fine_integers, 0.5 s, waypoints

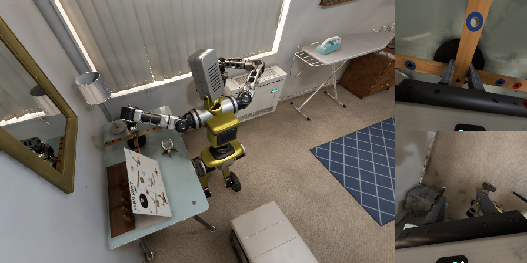R 460 -283 951, 0 0 -100, -79 -62 0, 64. L 372 499 829, 0 0 -100, -100 8 0, 27. Base. Camera -714 399 1947, 61 -22 -76, -42 -90 -7
45955,-28326,95111,-28223,13740,-14,6372,37211,49902,82908,-21274,23110,-89,2745,0,0,0

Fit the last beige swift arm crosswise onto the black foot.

45948,-28315,95119,-28225,13739,-17,6372,37199,49903,81493,-21289,23129,-163,0,4,2,3
